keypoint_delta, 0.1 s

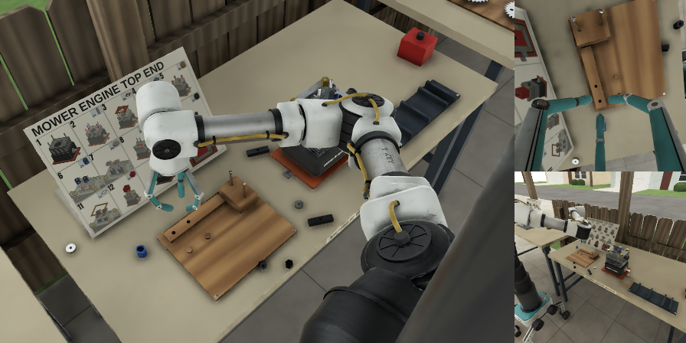R -173 902 622, 0 100 -1, -2 -1 -100, 34, tips 0 -24 199, 20 11 199, -20 11 199. Base. Camera 1024, 0 79 62, 100 0 0

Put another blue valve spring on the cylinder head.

R434535456498500497500501506t500500500i500500500m500500500 B500500500
